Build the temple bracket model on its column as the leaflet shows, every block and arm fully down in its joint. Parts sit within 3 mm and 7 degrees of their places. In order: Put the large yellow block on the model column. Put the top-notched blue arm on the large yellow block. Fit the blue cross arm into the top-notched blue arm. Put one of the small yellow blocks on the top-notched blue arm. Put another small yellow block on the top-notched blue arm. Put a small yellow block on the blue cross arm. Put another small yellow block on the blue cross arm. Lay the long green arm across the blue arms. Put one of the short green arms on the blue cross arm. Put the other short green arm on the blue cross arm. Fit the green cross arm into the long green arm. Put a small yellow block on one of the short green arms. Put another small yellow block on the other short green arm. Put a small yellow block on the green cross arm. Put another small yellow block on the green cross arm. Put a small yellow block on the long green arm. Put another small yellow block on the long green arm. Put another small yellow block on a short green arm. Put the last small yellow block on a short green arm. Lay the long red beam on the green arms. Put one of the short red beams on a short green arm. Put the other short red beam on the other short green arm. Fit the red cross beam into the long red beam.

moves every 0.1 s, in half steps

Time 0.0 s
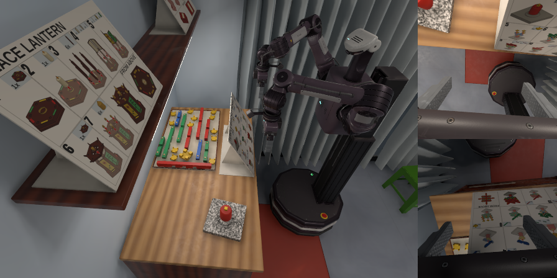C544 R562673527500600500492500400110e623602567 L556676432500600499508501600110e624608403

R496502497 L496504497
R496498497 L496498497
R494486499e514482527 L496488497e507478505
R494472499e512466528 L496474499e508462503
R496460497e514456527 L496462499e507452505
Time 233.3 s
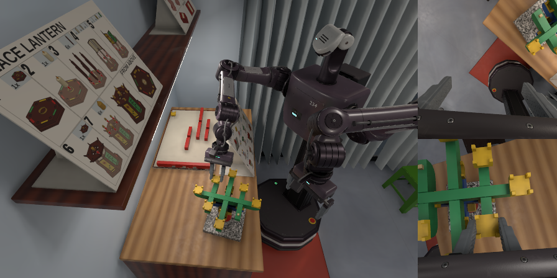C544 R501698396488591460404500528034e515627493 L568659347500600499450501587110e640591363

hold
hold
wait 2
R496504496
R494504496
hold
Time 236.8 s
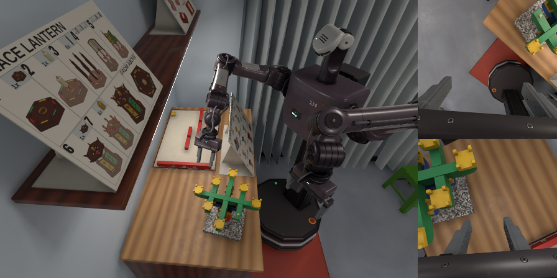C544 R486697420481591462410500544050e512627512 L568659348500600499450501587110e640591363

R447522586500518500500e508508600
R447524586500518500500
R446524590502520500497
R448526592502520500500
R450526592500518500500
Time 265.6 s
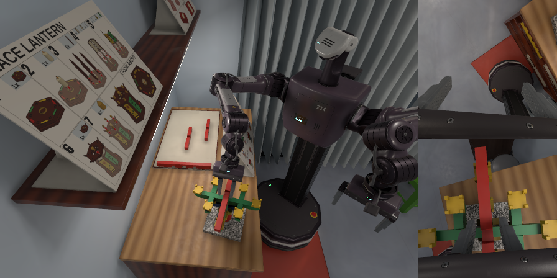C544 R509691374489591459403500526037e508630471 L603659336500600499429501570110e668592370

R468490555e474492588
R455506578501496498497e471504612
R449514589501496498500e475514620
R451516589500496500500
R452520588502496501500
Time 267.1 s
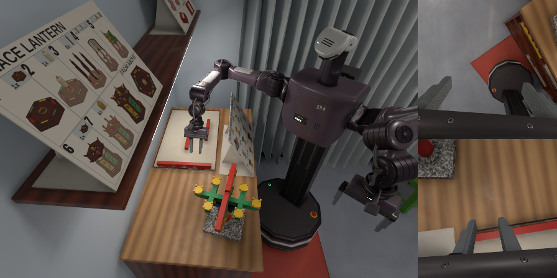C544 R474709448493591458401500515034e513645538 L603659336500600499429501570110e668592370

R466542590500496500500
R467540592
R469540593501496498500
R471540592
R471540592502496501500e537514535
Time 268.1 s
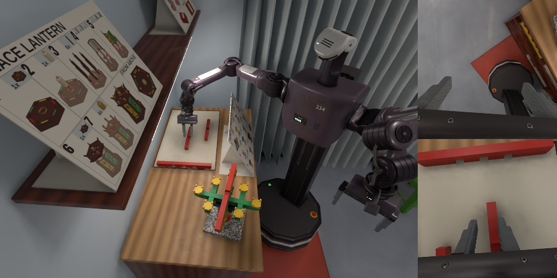C544 R459730499497591458400500508031e527650555 L602659336500600499429501570110e667593370

R492526531
R495522515
R497518510
R499512502
R501510498
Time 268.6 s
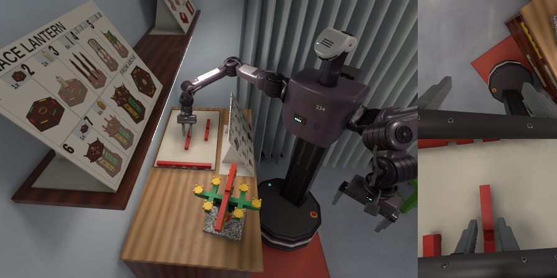C544 R457735505497591458400500507031e527650555 L603659336500600499429501570110e667593370

hold
hold
hold
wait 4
R503510499
R503518499
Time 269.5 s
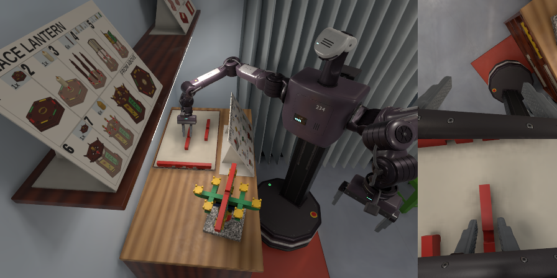C544 R458736505497591458400500508031e527650555 L603659336500600499429501570110e667593370

R503524499
R501526498
R501524496
R501522496500500500470
R501518496
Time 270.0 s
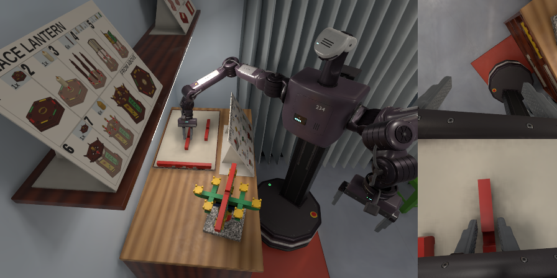C544 R458743505497591458400500508031e526650554 L602659336500600499429501570110e667593370

R501510496
R501504496
hold
hold
hold
hold
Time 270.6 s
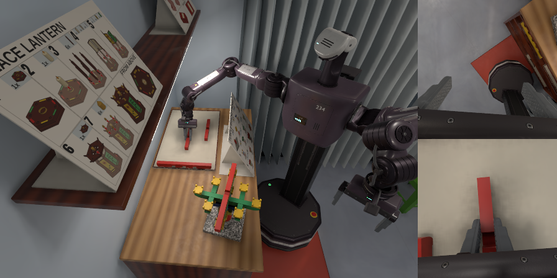C544 R458744505497591458400500508020e525650554 L603659336500600499429501570110e667593370

R501486498 L497504495499500502500
R501466496
R502440494
R504424489
R514430456501502498500 L499504496
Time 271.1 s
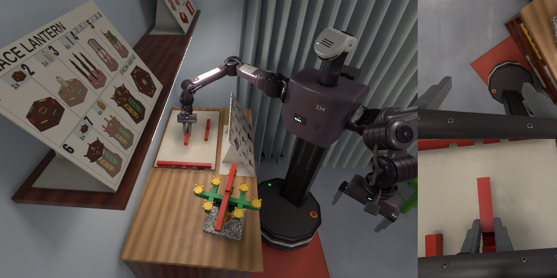C544 R458731505497591458400500508020e528649556 L602659336499600499429501570110e668593370

R523446421501504498500
R526456405500504500500 L497504495
R526458403500504500500
R526458403500504500500
R526458403500504500500
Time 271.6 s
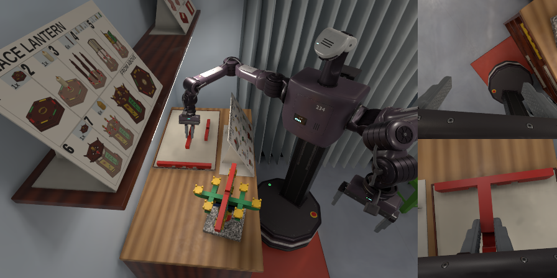C544 R465717481495591458401500512020e525649553 L602660336499600499429501570110e668593370

R528458404500504500500
R528460404500504500500
R527460401500504500500
R526458403501504498500
R526458403501504498500
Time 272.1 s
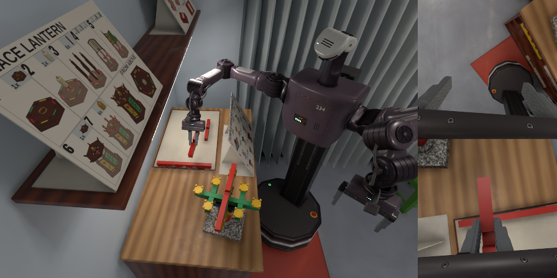C544 R472705455493591458401500516020e515647542 L602659336499600499429501570110e668593370

R528460404500504500500e477482461
R526460403499504502500e478476457
R526458403500504500500
R528462404500504500500
R527464401500504500500e483474447
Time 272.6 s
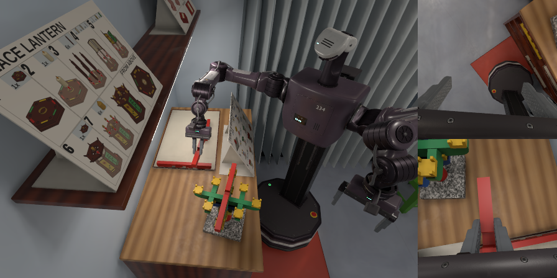C544 R479694431492591459402500520020e505641522 L602659336499600499429501570110e668593370

R527468400500506500500e490458446
R527472400500506500500e495454442
R528476398500504500500e500456441
R530482398500504500500e505460439
R528486398499504502500e508470435
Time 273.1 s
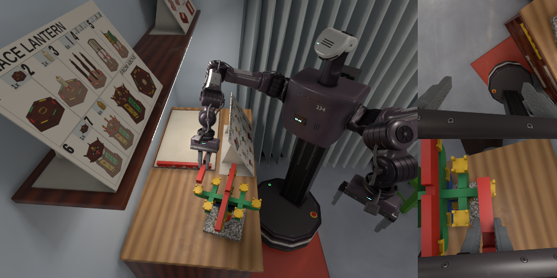C544 R488685401490591459403500525020e504628497 L602659336499600499429501570110e668593370

R527492400500504500500e510482434
R525500407498504499500
R521510421
R514520443500502500500
R508526467
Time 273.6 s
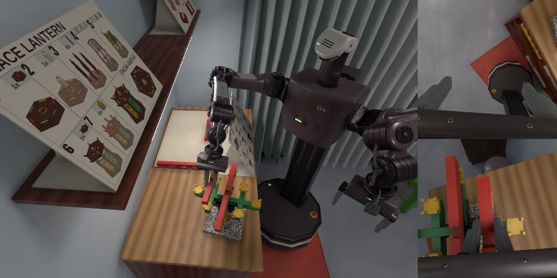C544 R495686379489591459404500528020e508626476 L602660336499600499429500570110e668593370

R503526484
R500520494
R499516496
R499512496
hold
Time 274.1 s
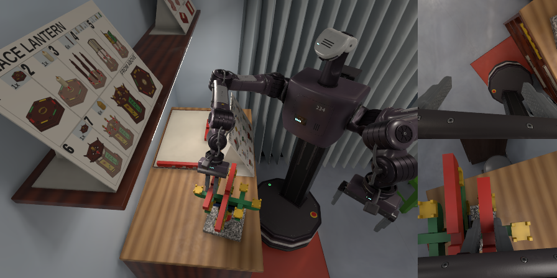C544 R495691377489591459404501528020e508629474 L602659336499600499429501570110e668593370

R499504496
hold
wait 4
R497504495
hold
hold
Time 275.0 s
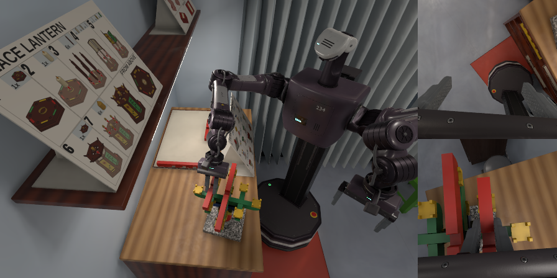C544 R495691377489591459404500528020e507629474 L602659336499600499429500570110e668593370

hold
R499508496
R499514496
R499516496
R499514496
R499514497
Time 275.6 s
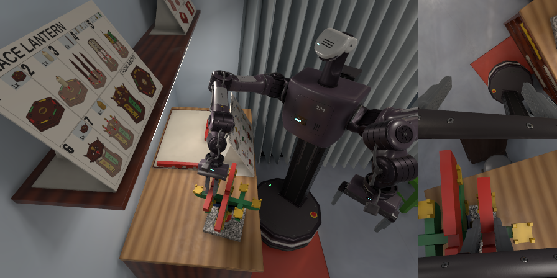C544 R495694377489591459404500528020e507630474 L602659336499600499429500570110e668593370

R499512497
R499512496
R499510496
hold
R499504496
hold
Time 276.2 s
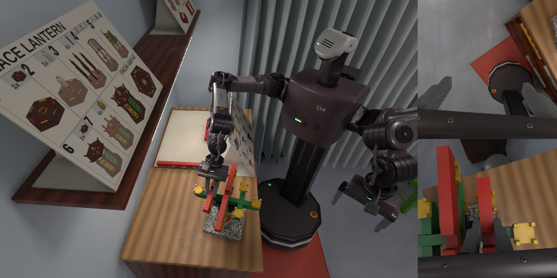C544 R495696377488591459404500528020e507631474 L602659336499600499429500570110e668593370

hold
R499504496500500500517
hold
R497502495
hold
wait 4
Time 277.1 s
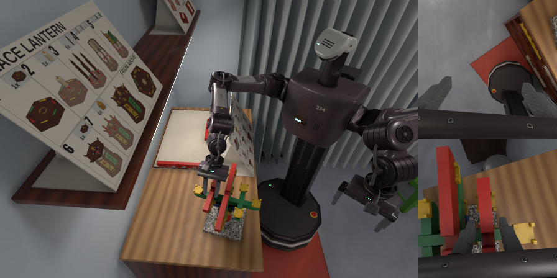C544 R495696377488591459404500528037e507631474 L602659336499600499429500570110e668593370

R499488496
R499474497
R496468511
R490472531500498500500
R483482560
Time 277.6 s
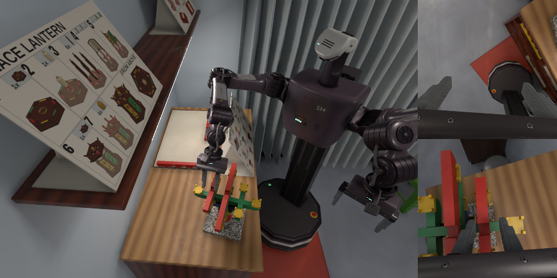C544 R493688382489590459404500527037e506628478 L602660336499600499429500570110e668593370

R477494585500496500500
R474502595
R474506597503496499497e494508620
R476510597503496499500
R481514595500496500500
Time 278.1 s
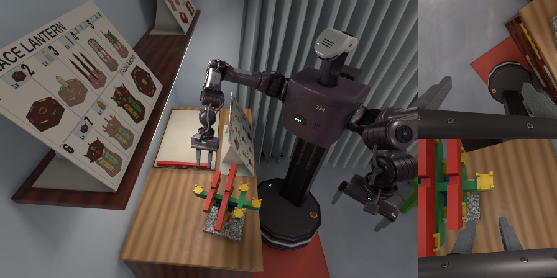C544 R487689410490590458403500524034e503631505 L602659336499600499429500570110e668593370

R481524595502496501500
R483530595503496499500
R485536596501496498500
R487538594500496500500
R488540593502496501500
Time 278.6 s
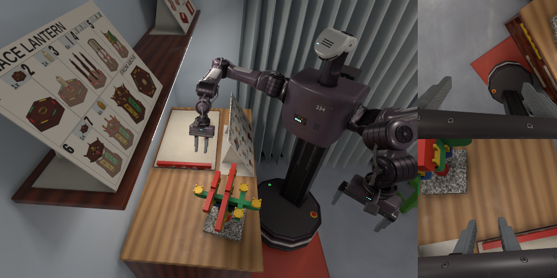C544 R483697438491590458402500520034e509640531 L602659336499600499429500570110e668593370

R490542591
R494542592503496499500
R496540593
R496542593500496500500
R498542594500496500500e576542572
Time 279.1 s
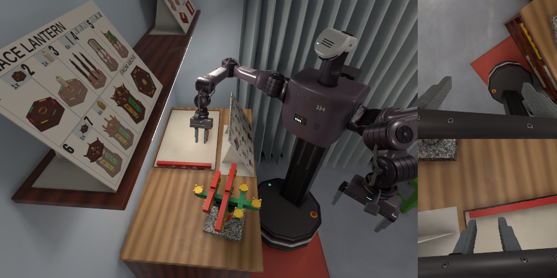C544 R481708465493590458401500516034e523650551 L602659336499600499429500570110e668593370

R500540592502496501500e576536564
R503540591502496501500e578518558
R504542594e579496554
R506540594500496500497e577490547
R509540593500496500500
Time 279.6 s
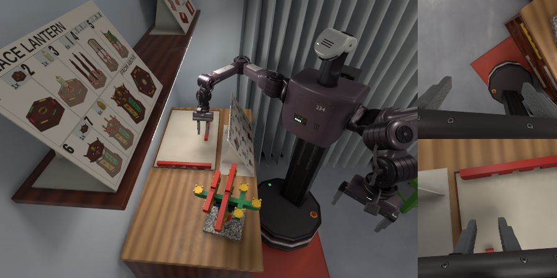C544 R483719492495590457401500513034e541652564 L602659336499600499429500570110e668593370

R509540593500496500500
R510542593502496501500
R514542590503496499500
R513538578e544498512
R511534564500498500500
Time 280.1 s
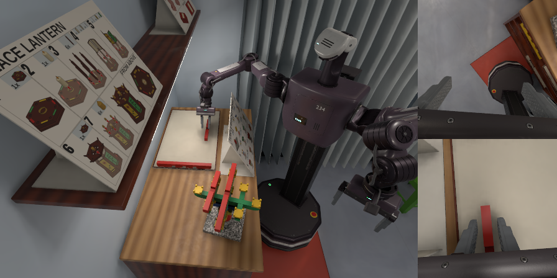C544 R486729517496590458400500509031e555651570 L602660336499600499429500570110e668593370

R508530547
R505526531
R503520516
R502516507
R502514501
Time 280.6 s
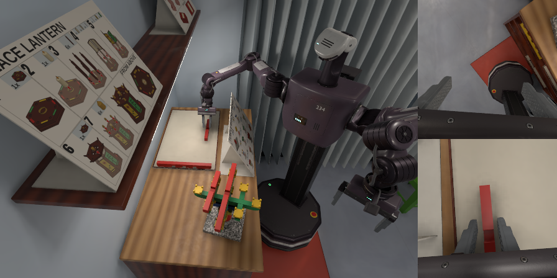C544 R487735524496590457400500509031e558650571 L602659336499600499429501570110e668593370

R501510498
R499506497
hold
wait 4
R503500497
hold
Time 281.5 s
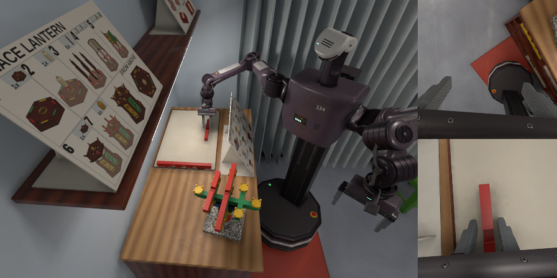C544 R487736525496590458400500509031e558650571 L602659336499600499429501570110e668593370

hold
hold
R499510496502498501500
R499518496
R501524496
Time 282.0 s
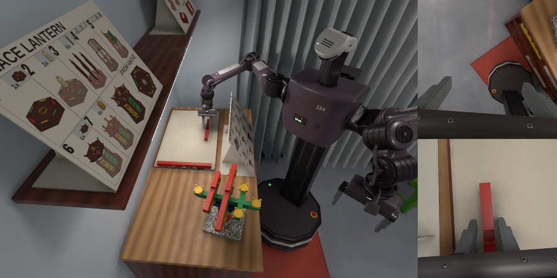C544 R487738524496591458400500508031e557650571 L602659336499600499429500570110e668593370

R501526496e496508501
R501526498e496506499
R499522496500500500470e496506499
R501516496
R501510496
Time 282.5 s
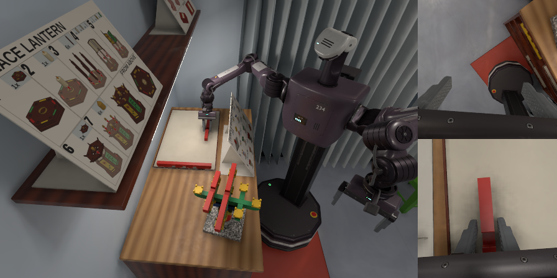C544 R487744524496591458400500508031e556652570 L602660336499600499429501570110e668593370

hold
hold
hold
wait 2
R499484496
R499464496
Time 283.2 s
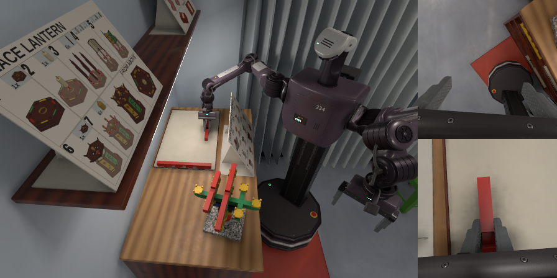C544 R487742524496591458400500508020e556652571 L602659336499600499429501570110e668593370

R500440494
R499424483e511490504
R495432450500502500500e497486501
R491450415e478484497
R488460398501502498500
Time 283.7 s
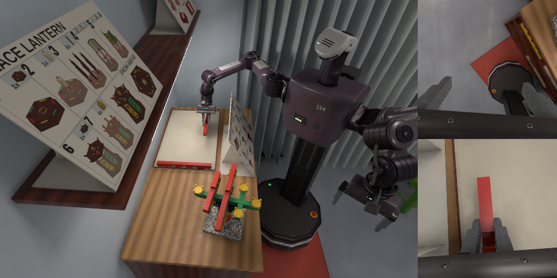C544 R486725515495591458400499509020e555648570 L603659336499600499429501570110e668593370

R485464393501504498500
R487464393
R489464396499502502500
R489464396499504502500
R489464396500504500500
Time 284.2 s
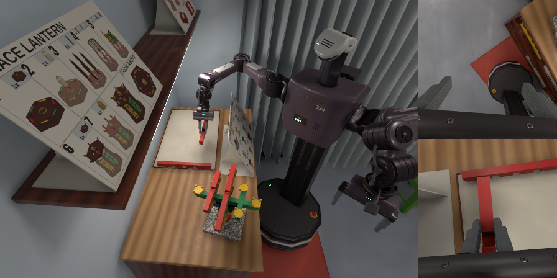C544 R482714486494591458401499513020e538649563 L602659336499600499429501570110e668593370

R489464396
R489464396500502500500
R491464395500504500500
R495464396500504500500
R499464395500504500500
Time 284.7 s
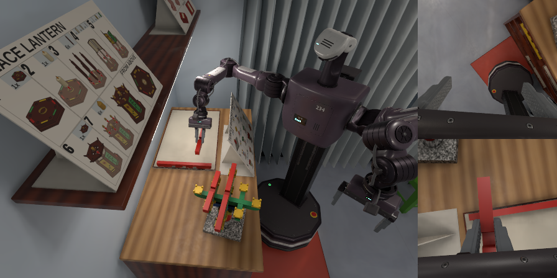C544 R480704457494591458401500516020e519648547 L602659336499600499429501570110e668593370

R501464396e459484445 Le503488511
R503464396499502502500
R506464395499504502500
R510466396500504500500
R510464396e480466437
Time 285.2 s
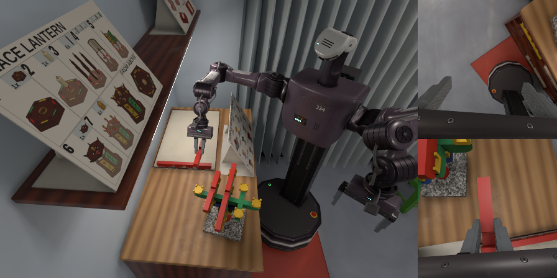C544 R481693429492591459402500519020e505643523 L602660336499600499429501570110e668593370

R514468395500502500500e488448438
R519472393500504500500e496440438
R527478395500504500500e501452437
R534482398e503470438
R542490400500504500500e505480439
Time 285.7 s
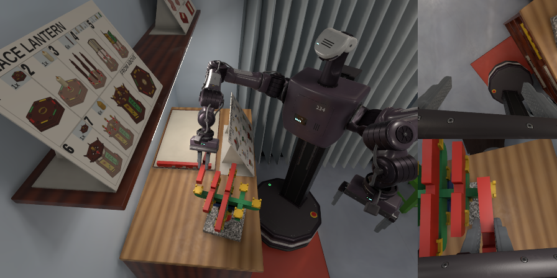C544 R488686400491591459402500521020e503629497 L602659336499600499429501570110e668593370

R549494404e508484442
R560494410497504501500
R572494418
R583496430500502500500e520476458
R588498440e523468465
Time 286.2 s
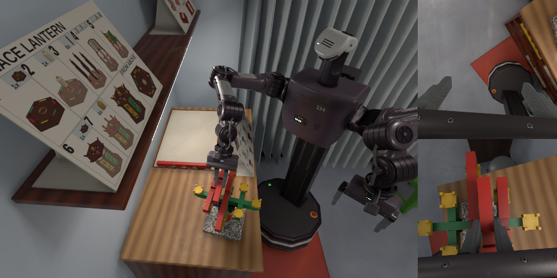C544 R506684377489591459403500525020e509624475 L602660336499600499429501570110e668593370

R585504451500504500500e519478474
R575514463
R550524474
R526530483
R511530491
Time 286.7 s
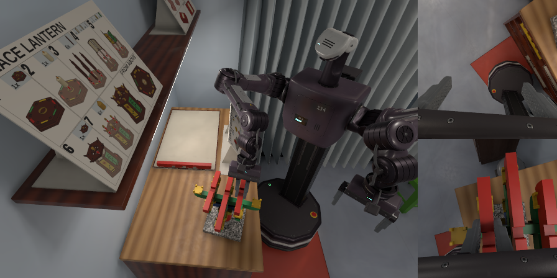C544 R524687369488590459404500527020e514623464 L602659336499600499429500570110e668593370

R504524495
R501516496
R501510496
R499506496
hold
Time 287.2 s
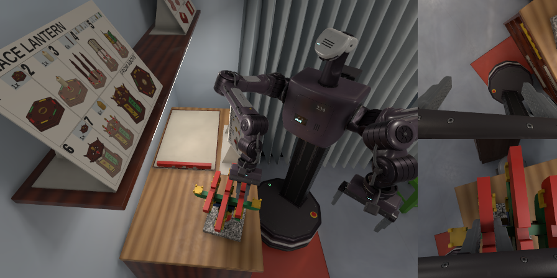C544 R524691369489590459404500526020e513625464 L602659336499600499429500570110e668593370

R499504496
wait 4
R499504496
hold
hold
hold
R497508495503502499500
R497516495
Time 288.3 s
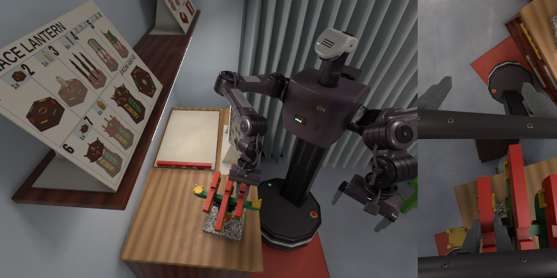C544 R524692369489591460404500527020e514625463 L602659336499600499429500570110e668593370

R499518496
R499514496
R497512497
R499512497
R499512496
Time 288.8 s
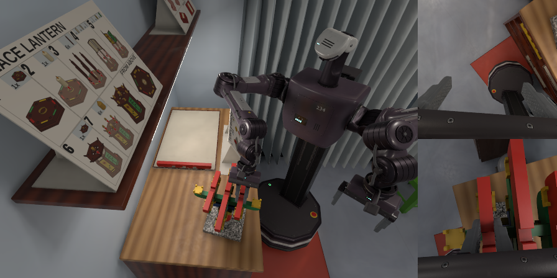C544 R524695369489591460404500527020e513627463 L602659336499600499429500570110e668593370

R499512496
hold
hold
hold
R499504496501500498517
hold
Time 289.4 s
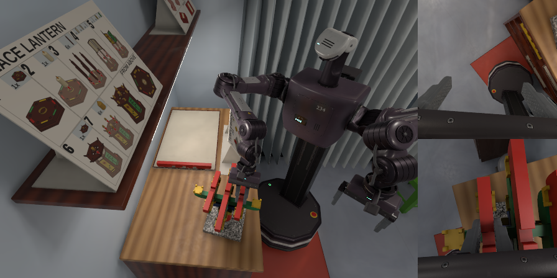C544 R524696369489591460404500527020e513627463 L602659336499600499429500570110e668593370

hold
hold
hold
hold
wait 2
R499488496
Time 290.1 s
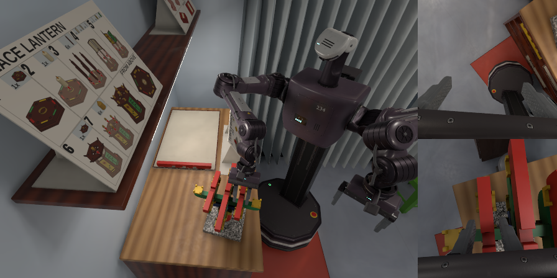C544 R524696369489591460404501527037e513627463 L602659336499600499429500570110e668593370

R499472497
R491466508501506498500
R481468521499514496500
R462480547500522494500e473484573
R444494571501528490500e473476594
